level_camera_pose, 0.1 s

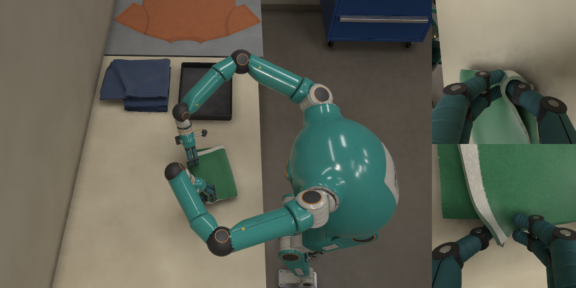R -99 1619 1075, 13 94 -31, 33 -34 -88, 18, tips 0 -17 146, 12 18 146, -12 18 147. L -25 1607 898, 50 86 6, -86 51 -11, 0, tips 0 9 147, 12 -7 147, -12 -7 148. Base. Camera 1651, 0 81 58, 100 0 0
R475905519513594469533466412018t500500500i500500500m500500500 L494902474550586506414551489000t500500500i500500500m500500500 B500500500

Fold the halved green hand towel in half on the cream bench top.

R475905519513594469533466412008t500506500i500496500m500495500 Lt500487494i500509496m500511495
